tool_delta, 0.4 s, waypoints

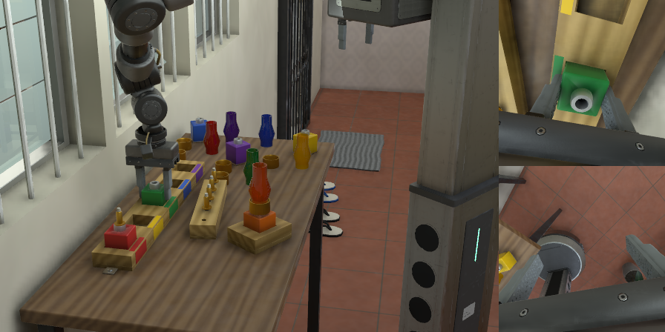R 321 454 2159, 0 100 0, 76 0 65, 110. L -220 657 1493, 1 100 0, -98 1 21, 49. Base. Camera 1511, 0 37 93, 100 1 0

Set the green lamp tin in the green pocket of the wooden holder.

R500500500 L500499503500500500513 B500500500
